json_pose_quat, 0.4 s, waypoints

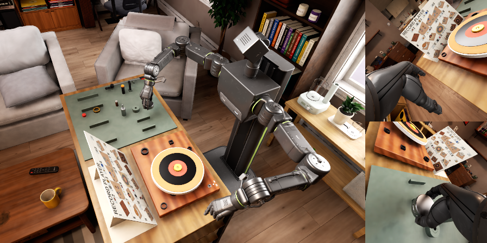R 472 -311 88, -1 0 -100, 70 71 -1, 49, tips 13 14 105, 20 76 106, 4 74 105, -9 35 47, -18 35 43. L 515 451 190, 0 0 -100, -94 35 0, 53, tips 13 6 105, 13 -84 105, 5 -37 62, -8 -33 55, -18 -33 50. Base. Camera 853 689 1067, -37 -58 -73, -88 48 6
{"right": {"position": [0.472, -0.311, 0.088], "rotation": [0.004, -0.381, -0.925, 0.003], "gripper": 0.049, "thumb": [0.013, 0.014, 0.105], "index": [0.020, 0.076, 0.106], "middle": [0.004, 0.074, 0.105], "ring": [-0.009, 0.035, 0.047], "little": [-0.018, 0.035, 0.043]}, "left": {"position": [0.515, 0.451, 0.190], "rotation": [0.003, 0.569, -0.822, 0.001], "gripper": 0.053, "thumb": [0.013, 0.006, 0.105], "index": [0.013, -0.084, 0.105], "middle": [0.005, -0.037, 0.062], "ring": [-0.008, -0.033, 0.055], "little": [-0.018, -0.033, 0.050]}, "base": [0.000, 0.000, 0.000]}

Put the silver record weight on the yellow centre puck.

{"right": {"position": [0.492, -0.146, 0.110], "rotation": [0.004, -0.380, -0.925, 0.000], "gripper": 0.034, "thumb": [0.015, 0.046, 0.095], "index": [0.019, 0.065, 0.107], "middle": [0.005, 0.053, 0.100], "ring": [-0.009, 0.036, 0.047]}, "left": {"position": [0.514, 0.461, 0.177], "rotation": [0.002, 0.570, -0.822, -0.002], "index": [0.012, -0.084, 0.105], "ring": [-0.008, -0.034, 0.055], "little": [-0.017, -0.033, 0.049]}}
